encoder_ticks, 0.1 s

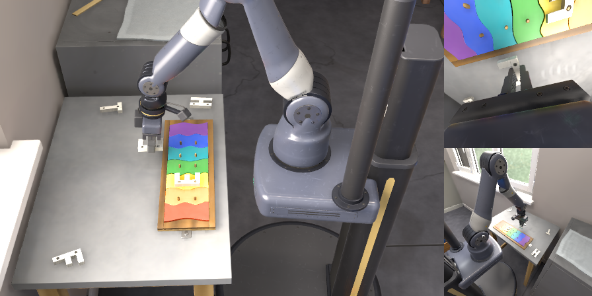R joints -1 33 106 1 33 -9, 457 10 915, 12 1 -99, -15 99 0, 12. Torso joints 537. Base. Camera 174 1019 1921, 7 -71 -70, -100 -9 0
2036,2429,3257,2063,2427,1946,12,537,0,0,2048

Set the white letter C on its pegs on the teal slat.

2043,2376,3360,2062,2379,1957,0,537,0,0,2048
